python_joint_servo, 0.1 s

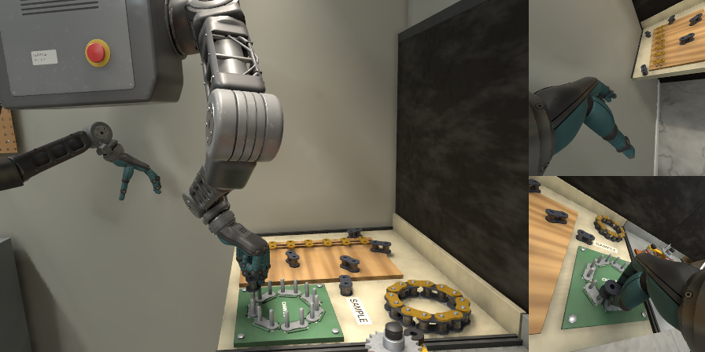R joints -56 18 -21 124 -35 -96 141, 46 -295 73, -1 -5 -100, -30 -95 5, 1, tips 15 35 124, 16 58 125, 6 44 64, -10 43 56. L joints -17 21 -17 130 27 -72 -17, 352 121 209, -1 -1 -100, -71 71 0, 96, tips 15 12 123, 21 -106 124, 4 -106 125, -13 -107 122. Torso joints 607. Base. Camera -713 -439 456, 97 14 -18, 14 -99 -5
right.servo_j([-0.980, 0.308, -0.359, 2.157, -0.610, -1.683, 2.457])
right.gripper.move(0.001)
right.move_thumb(0.015, 0.035, 0.124)
right.move_index(0.016, 0.058, 0.125)
right.move_middle(0.006, 0.044, 0.064)
right.move_ring(-0.010, 0.043, 0.056)
left.servo_j([-0.293, 0.374, -0.291, 2.277, 0.468, -1.249, -0.304])
left.gripper.move(0.096)
left.move_thumb(0.015, 0.012, 0.123)
left.move_index(0.021, -0.106, 0.124)
left.move_middle(0.004, -0.106, 0.125)
left.move_ring(-0.013, -0.107, 0.122)
torso.move(0.607)
base.move(0.000, 0.000, 0.000)

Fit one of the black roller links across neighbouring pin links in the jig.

right.servo_j([-0.963, 0.282, -0.341, 2.143, -0.587, -1.698, 2.457])
right.gripper.move(0.000)
right.move_thumb(0.016, 0.046, 0.120)
right.move_index(0.018, 0.046, 0.121)
right.move_middle(0.006, 0.044, 0.063)
